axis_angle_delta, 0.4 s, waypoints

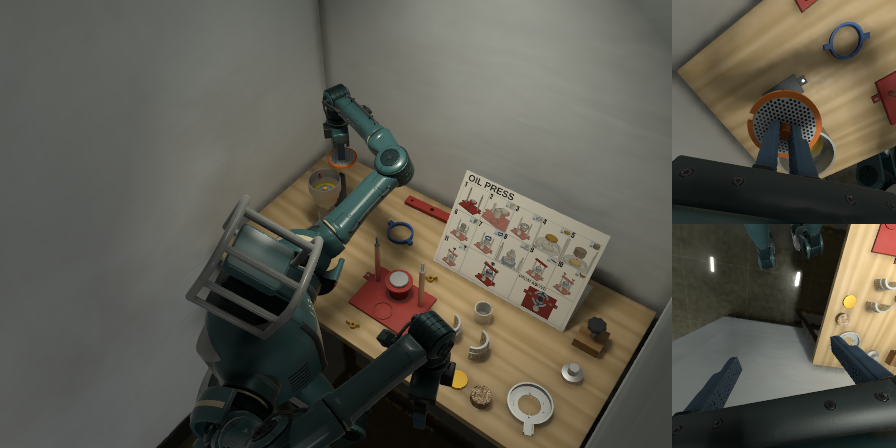R 406 -92 1203, 0 0 -100, 0 100 0, 110. L -8 684 1033, 0 0 -100, 39 -92 0, 13. Base. Camera 476 -641 2307, -24 62 -75, 95 30 -6

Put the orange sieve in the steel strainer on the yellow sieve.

right position: 0.0 0.0 0.0
left position: -3.8 -7.2 -1.2; rotation: -0.02 -0.03 1.00 20.0; gripper: 0.0
base: 0.0 0.0 0.0
